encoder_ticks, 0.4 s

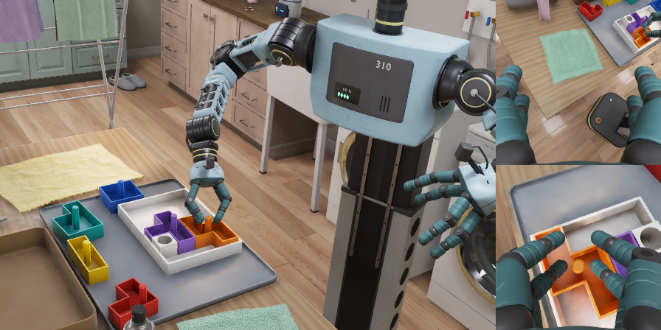R joints -42 60 6 128 69 -36 58, 367 -233 944, 46 52 -72, 75 -66 1, 26, tips 19 -21 131, 19 21 131, -19 21 131, -19 -21 131. L joints 12 56 16 113 -80 91 -114, 452 290 1207, 34 -66 -67, -80 -58 16, 112, tips 19 66 131, 19 -66 131, -19 -66 131, -19 66 131. Torso joints 826. Base. Camera 1326 548 1719, -73 -52 -45, -60 79 6
1574,2725,2119,3502,2832,1641,2705,26,19,-21,131,19,21,131,-19,21,131,-19,-21,131,2188,2689,2234,3337,1136,3085,748,112,19,66,131,19,-66,131,-19,-66,131,-19,66,131,826,0,0,2048

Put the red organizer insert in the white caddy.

1601,2726,2150,3547,2783,1589,2818,31,19,-23,131,19,24,131,-19,23,131,-19,-24,131,2189,2689,2233,3337,1136,3085,748,112,19,66,131,19,-66,131,-19,-66,131,-19,66,131,825,0,0,2048
